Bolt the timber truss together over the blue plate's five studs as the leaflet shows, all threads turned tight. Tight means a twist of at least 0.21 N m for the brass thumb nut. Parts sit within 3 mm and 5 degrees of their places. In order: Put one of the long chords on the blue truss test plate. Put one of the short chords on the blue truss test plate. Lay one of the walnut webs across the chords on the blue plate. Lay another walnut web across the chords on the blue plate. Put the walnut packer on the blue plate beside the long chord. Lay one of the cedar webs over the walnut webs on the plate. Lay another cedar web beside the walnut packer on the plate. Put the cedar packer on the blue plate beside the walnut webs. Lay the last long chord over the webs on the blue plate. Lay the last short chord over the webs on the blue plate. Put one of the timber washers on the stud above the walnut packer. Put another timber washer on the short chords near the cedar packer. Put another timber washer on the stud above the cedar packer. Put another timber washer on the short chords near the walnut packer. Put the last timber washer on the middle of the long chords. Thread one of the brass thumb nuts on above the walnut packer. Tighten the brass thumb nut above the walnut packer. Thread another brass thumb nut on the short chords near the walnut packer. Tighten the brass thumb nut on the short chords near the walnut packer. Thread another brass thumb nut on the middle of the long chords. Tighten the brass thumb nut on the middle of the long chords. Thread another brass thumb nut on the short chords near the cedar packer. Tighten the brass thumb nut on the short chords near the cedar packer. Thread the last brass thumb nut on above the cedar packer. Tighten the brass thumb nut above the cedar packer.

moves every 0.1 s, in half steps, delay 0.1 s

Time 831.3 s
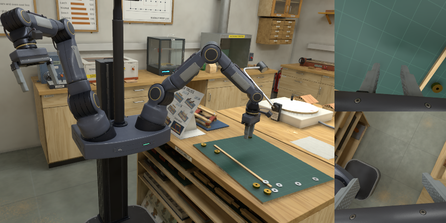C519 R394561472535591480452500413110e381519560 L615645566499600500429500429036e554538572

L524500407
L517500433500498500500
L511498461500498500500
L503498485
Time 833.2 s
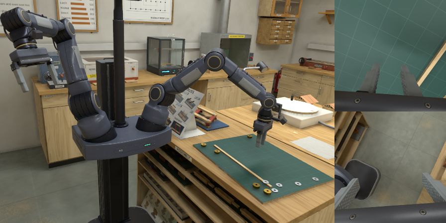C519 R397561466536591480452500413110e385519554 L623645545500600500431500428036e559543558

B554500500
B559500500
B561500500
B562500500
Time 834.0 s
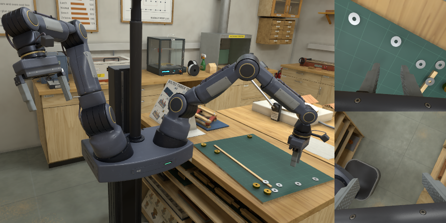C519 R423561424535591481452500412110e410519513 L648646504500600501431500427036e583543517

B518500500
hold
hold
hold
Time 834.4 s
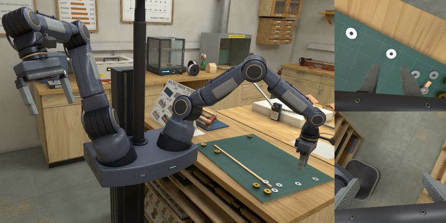C519 R424561421536591480452500412110e412519510 L650645501500600500431500427036e586543514

hold
hold
hold
hold
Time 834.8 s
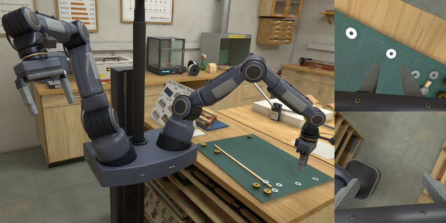C519 R425561421535591480452500412110e412519509 L650645500500600500431500427036e586543513

L498524500
L498554498
L498578498
L498578498
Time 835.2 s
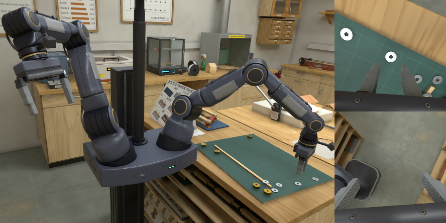C519 R425561421535591480452500412110e412519509 L650656500500600500431500427036e589548511

L498566498
L498542500
L498518502
L498504502
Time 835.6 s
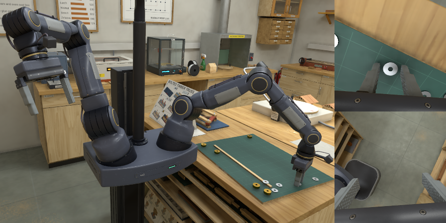C519 R425561421535591480452500412110e412519509 L650666500500600500431500427036e593554510

hold
hold
L498500500500500500477
hold
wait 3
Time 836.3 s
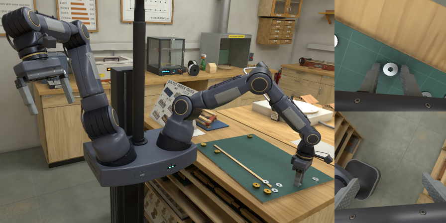C519 R425561421535591480452500412110e412519509 L650666500500600500431500427032e593554510

hold
L498496502
L498476502
L497452507
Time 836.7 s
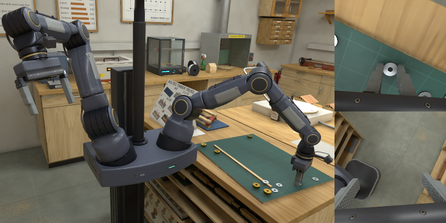C519 R425561421535591480452500412110e412519509 L649666500500600500431500427023e592553510

L484434530
L469432559
L456452586
L447474604
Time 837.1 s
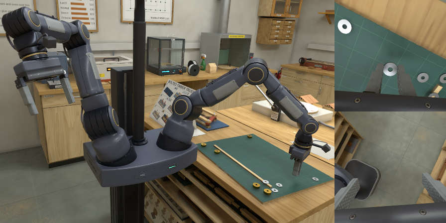C519 R424561421535591480452500412110e412519509 L645652508501600500431500428023e586541519

L443484613
L443486613
L441484614
L443484611e468468553
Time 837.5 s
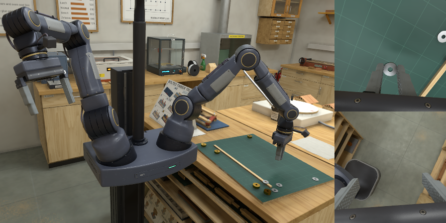C519 R425561421535591480452500412110e412519509 L633649532500600500431500427023e579532533

L442484616e469472551
L444486615
L443486613
L443484613
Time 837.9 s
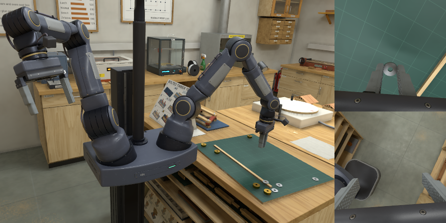C519 R424561421535591480452500412110e412519509 L621646557500600500431500427023e573526544

L443484611500500500500
L443486611
L444486609
L445484611
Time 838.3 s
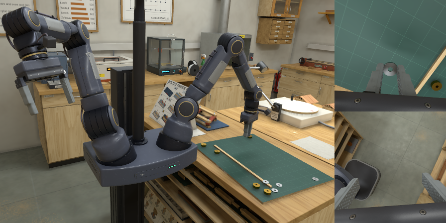C519 R424561421536591480452500412110e412519509 L608643581500600500431500427023e568524552

L445484613
L445486611
L443486613
L445486611
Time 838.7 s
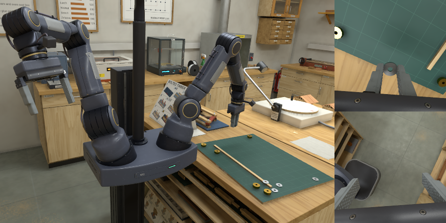C519 R424561421536591480452500412110e412519509 L596640605500600499431500427023e569526559

L443484613
L441484614
L445486611
L444488609
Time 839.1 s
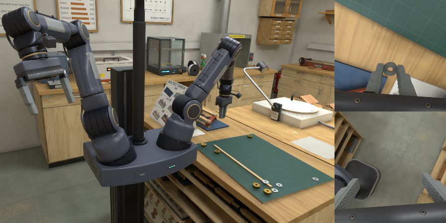C519 R424561421536591480452500412110e412519509 L584637630500600499431499427023e573533570

L446494607
L453504593e507550564
L467518562e507542547
L482526532
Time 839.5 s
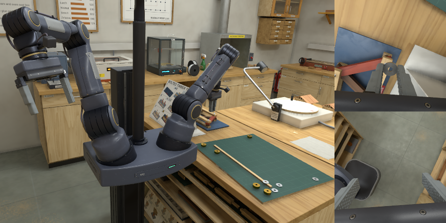C519 R424561421536591480452500412110e412519509 L573637652500600499431499427023e575543583

L494518511
hold
hold
hold
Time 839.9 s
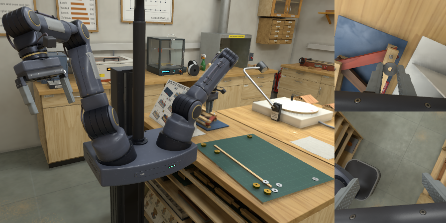C519 R424561421536591480452500412110e412519509 L572640654500600500431500427023e575545585

L500500498
hold
L501500494
hold
hold
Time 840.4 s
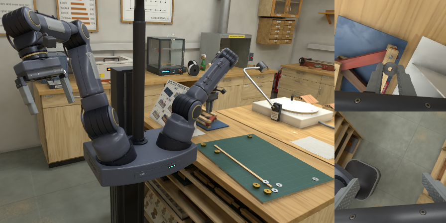C519 R424561421536591480452500412110e412519509 L572640654500600500431500427023e575545584

hold
L500516498
L500532498502500500500
L498538498
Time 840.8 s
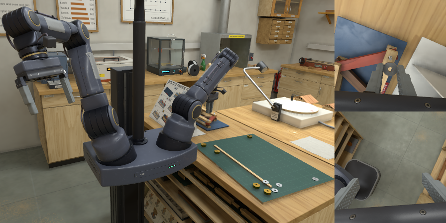C519 R424561421536591480452500412110e412519509 L572643653500600500431500427023e576546585

L500536500
L500530498
L500522498
L498516498
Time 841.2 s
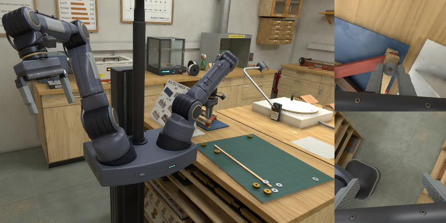C519 R424561421536591480452500412110e412519509 L572650654500600501431500427023e577549587

L500514498
L500512500
L500510498
L500506498
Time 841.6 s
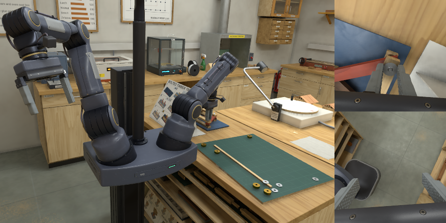C519 R424561421536591480452500412110e412519509 L572653654500600501431500427023e577551589

hold
hold
L500500498500500500513
hold
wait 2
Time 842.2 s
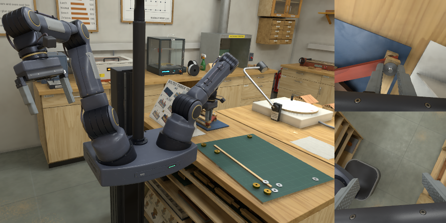C519 R424561421536591480452500412110e412519509 L572654654500600501431500427023e577551589

hold
hold
L498486498
L500462498
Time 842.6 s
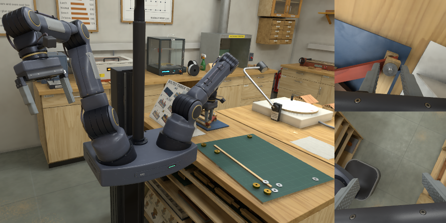C519 R424561421535591480452500412110e412519509 L572653653500600500431500427036e577551588

L513450481
L536456448
L557474417
L567488405
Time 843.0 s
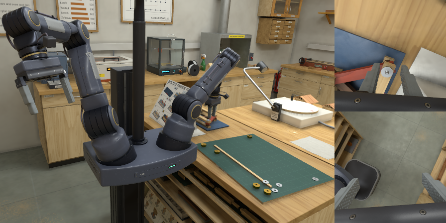C519 R424561421535591480452500412110e412519509 L579645644500600501431501427036e577542579

L571496398
L571500398e505470436
L573500396e502474438
L573500394e499476443
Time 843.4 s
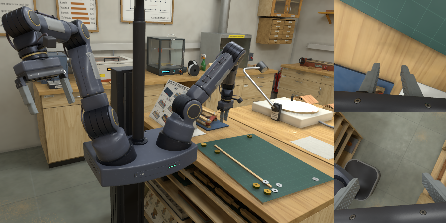C519 R424561421535591480452500412110e412519509 L595645622500600501431501427036e578535564

L567498399e498482451
L571500396
L571500398
L571500398
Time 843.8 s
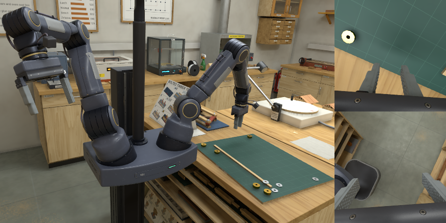C519 R424561421535591480452500412110e412519509 L610645600500600501431501427036e578531554

L571498398
L571500398
L571500398
L571500398
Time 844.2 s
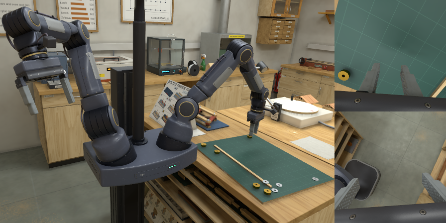C519 R424561421535591480452500412110e412519509 L626645578500600501431501427036e580532545

L573500398e523518451
L570500400e524524448
L571500398e524528448
L570500400e527532450
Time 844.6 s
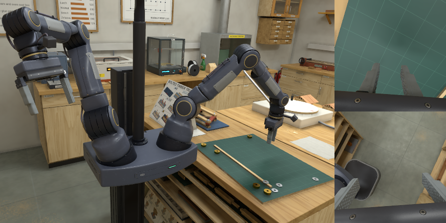C519 R425561421535591480452500412110e412519509 L642645556500600501431501427036e585537534

L570500400
L570500400
L571500398
R498500500 L570498400
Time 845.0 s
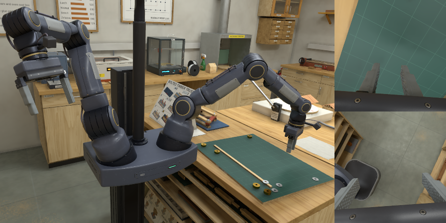C519 R425561421535591480452500412110e412519509 L658645534500600501431501427036e592546524

L568498403
L565500407
L552500424498500498500
L536498448
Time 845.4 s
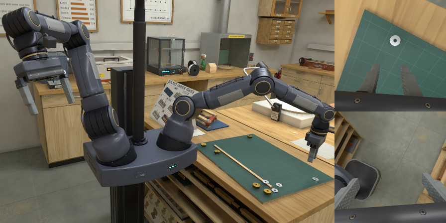C519 R425561421535591480452500412110e412519509 L672646514500600501431500427036e598560517

L520496469
L508498488
hold
hold
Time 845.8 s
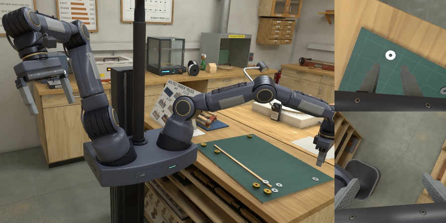C519 R425561421535591480452500412110e412519509 L675646510500600500431500427036e600565516

hold
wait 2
L497496505
L497494505
hold
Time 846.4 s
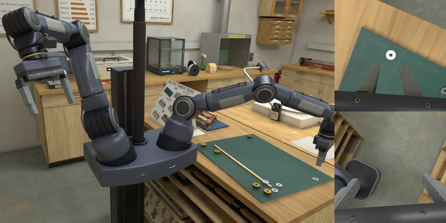C519 R425561421535591480452500412110e412519509 L675645510500600500431500427036e600564516

hold
hold
L496516501
L496536501
L496556501
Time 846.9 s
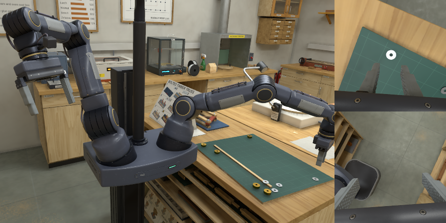C519 R425561421535591480452500412110e412519509 L675648510500600500431500427036e600566516

L496566501
L496562501e512538487
L498550500e509532492
L498536498e507524495
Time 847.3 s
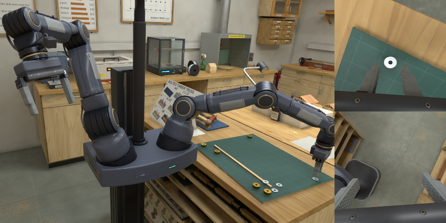C519 R425561421535591480452500412110e412519509 L675661510500600500431500427036e602573514

L498526502500498500500
L498512500
hold
hold
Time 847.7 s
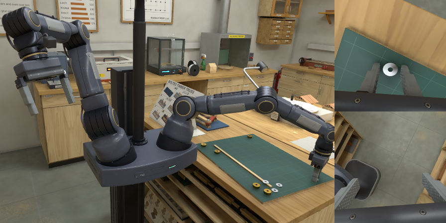C519 R425561421535591480452500412110e412519509 L674666510500600500432500427036e603575514

L498500502500500500477
hold
hold
hold
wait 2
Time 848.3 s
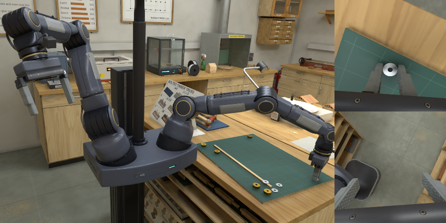C519 R425561421535591480452500412110e412519509 L675666510500600500432500427025e603575514

L498496500
L498476500
L495450505
L484432532
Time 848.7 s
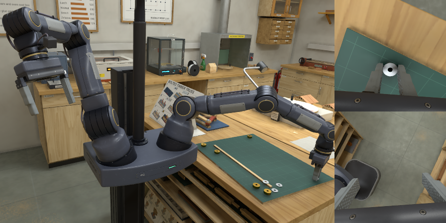C519 R425561421535591480452500412110e412519509 L674661510500600500432500427025e602572514

L469434561
L455452591
L446472607
L443484613
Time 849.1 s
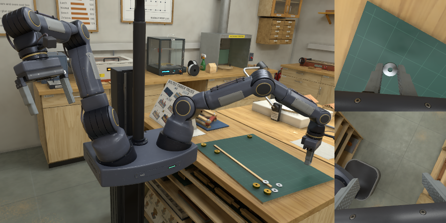C519 R425561421535591480452500412110e412519509 L666651528500600500432500427025e597555521

L444484615
L443484613
L443484613e479462547
L444484615e481468547
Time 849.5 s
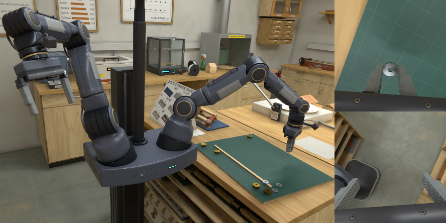C519 R425561421535591480452500412110e412519509 L654648552500600500432500427025e592545533

L444484615e482472551
L445484613e482478551
L445484611e483484548
L442484616e484486550
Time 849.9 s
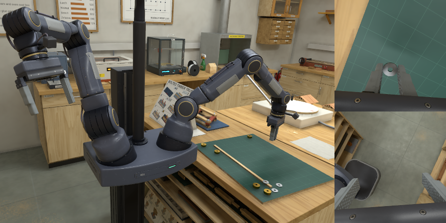C519 R425561421535591480452500412110e412519509 L642645577500600500432500427025e588540544

L445484613e487492547
L444482615
L445484611
L445484613
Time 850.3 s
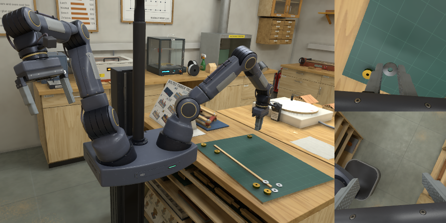C519 R425561421535591480452500412110e412519509 L630642602500600500432500427025e586539555

L445484613
L445486611
L445484613
L445484611
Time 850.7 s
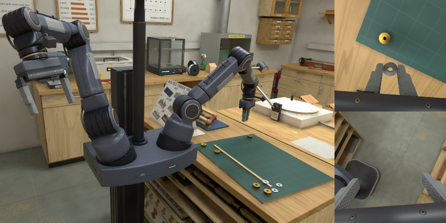C519 R425561421536591480452500412110e412519509 L618639627500600500432500427025e584542567

L445484611502500500500
L445486611
L445486611e493546569
L446484609
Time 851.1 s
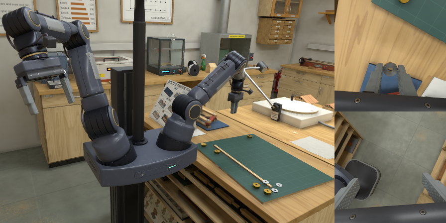C519 R425561421536591480452500412110e412519509 L606636651499600500432500427025e583550581

L454486595
L462488575
L475494546
L488496523
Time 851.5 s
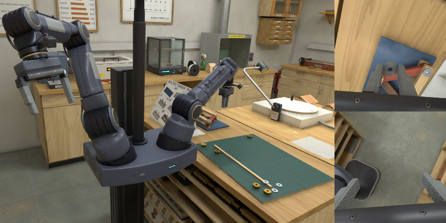C519 R424561421536591480452500412110e412519509 L598634668500600500432500427025e578559593

hold
hold
hold
L498496498
hold
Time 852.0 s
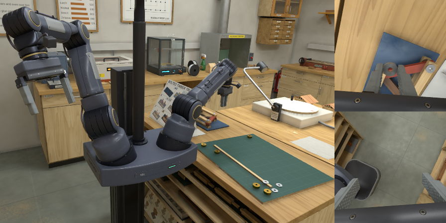C519 R424561421535591480452500412110e412519509 L597634669500600501432500427025e578559594

L497496496
hold
L499498496
hold
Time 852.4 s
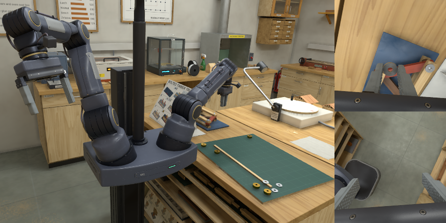C519 R424561421535591480452500412110e412519509 L597633668500600501432500427025e578559594

hold
hold
B493500500
B481500500
B468500500
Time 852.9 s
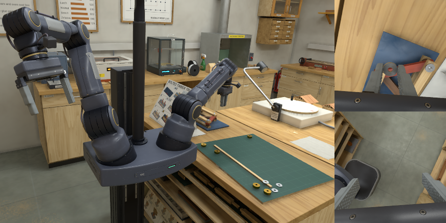C519 R423561423535592481452500412110e410519512 L596633670499600501432500427025e576559597

B456500500
B447500500
B441500500
B437500499
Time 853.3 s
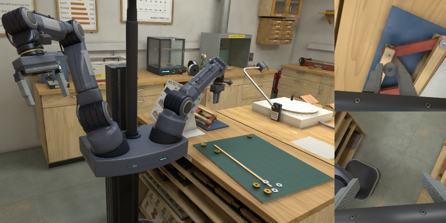C519 R412561443535591480452500412110e399519531 L584633690500600501432500427025e565559615

B437500499
B440500500
B447500500
B458500500
